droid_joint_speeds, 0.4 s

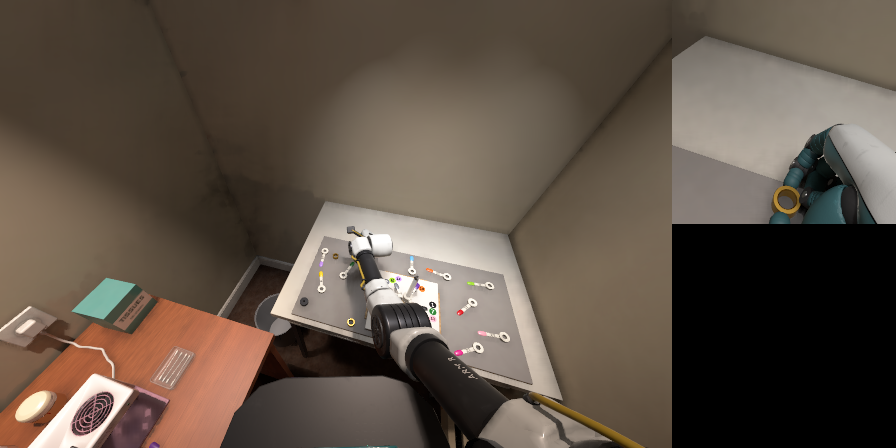R joints 37 -9 39 -5 -33 34, 656 -97 785, 15 40 -91, 94 -34 0, 10, tips 17 28 106, 18 64 108, 6 43 74, -10 40 65, -22 40 59. Torso joints 411. Base. Camera 77 -4 1516, 70 -1 -72, -2 -100 0

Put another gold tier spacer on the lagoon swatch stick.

[-0.02, 0.00, 0.08, 0.00, -0.05, -0.01, 0.95, 0.000, 0.003, -0.001, 0.000, -0.005, -0.001, 0.000, 0.000, -0.009, 0.000, 0.000, -0.007, 0.000, 0.000, -0.007, 0.000, 0.000, 0.000, 0.000]
